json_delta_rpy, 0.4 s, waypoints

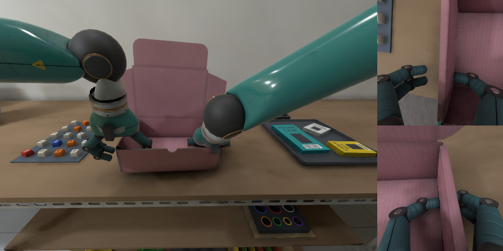R 574 -55 9, 69 1 -72, 7 -100 4, 6, tips 0 -8 128, 12 15 130, -12 15 129. L 478 165 38, 22 15 -97, 11 -99 -12, 45, tips 0 32 130, 12 -30 130, -12 -30 131. Base. Head 0 28. Camera 197 0 275, 88 0 -47, 0 -100 0

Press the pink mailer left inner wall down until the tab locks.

{"right": {"position": {"x": 0.0, "y": -1.9, "z": -16.8}, "rotation": {"roll": 0.7, "pitch": -1.7, "yaw": 0.4}, "grip": 0.00, "thumb": {"thumb_x": 0.0, "thumb_y": 2.7, "thumb_z": -0.9}, "index": {"index_x": 0.0, "index_y": -4.7, "index_z": -1.7}, "middle": {"middle_x": 0.0, "middle_y": -3.1, "middle_z": -0.5}}, "left": {"position": {"x": 40.6, "y": 3.6, "z": -2.6}, "rotation": {"roll": 0.2, "pitch": -16.7, "yaw": -0.7}, "grip": 0.30, "thumb": {"thumb_x": 0.0, "thumb_y": -1.2, "thumb_z": -0.2}, "index": {"index_x": 0.0, "index_y": 4.5, "index_z": 0.0}, "middle": {"middle_x": 0.0, "middle_y": 4.5, "middle_z": 0.0}}, "base": {"forward": -0.1, "left": 0.0, "turn_left": 0.0}}
